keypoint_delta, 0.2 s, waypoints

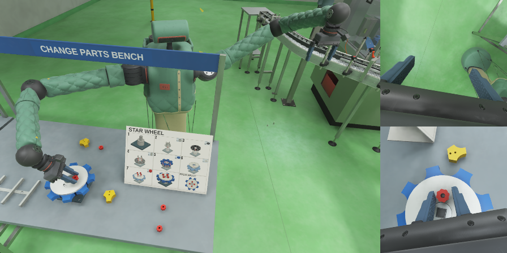R -505 851 601, 54 84 11, 21 -1 -98, 33. L 669 456 1073, 0 100 0, -99 0 -14, 110. Base. Camera 970, 2 66 75, 100 -3 0

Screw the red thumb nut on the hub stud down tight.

R517493491457513515480514523 L500500501501499499501499499 B500500500
